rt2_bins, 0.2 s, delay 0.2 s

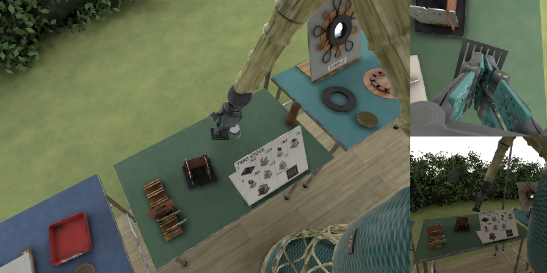R 689 -288 159, 27 17 -95, 54 -84 0, 1. Base. Camera 438 225 1042, 29 -44 -85, -89 -44 -7

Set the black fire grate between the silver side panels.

0 136 165 128 132 122 140 255 128 128 128
